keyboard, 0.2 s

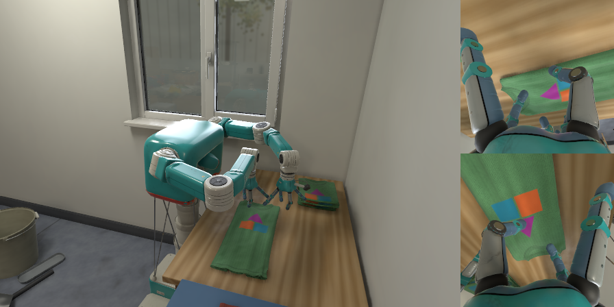R 91 645 1030, 0 100 0, -22 0 98, 50, tips 0 -32 123, 95 0 110, 0 32 123, -96 0 109. L 256 646 1021, 1 100 0, 22 0 -98, 51, tips 0 32 123, 96 0 109, 0 -32 123, -92 0 112. Base. Camera 1560, 1 38 93, 100 -3 0

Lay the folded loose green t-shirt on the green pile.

L> x1 B -1 1 -1.1
